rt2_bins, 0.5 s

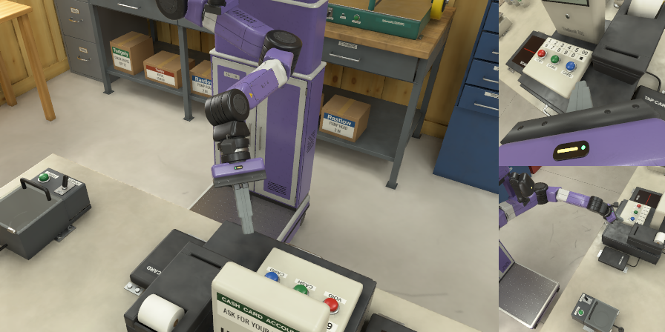R 846 533 188, 48 47 -74, 65 -76 -7, 0. Camera 1485 878 923, -69 -37 -62, -49 87 2

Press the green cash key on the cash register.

0 156 216 133 138 97 154 254
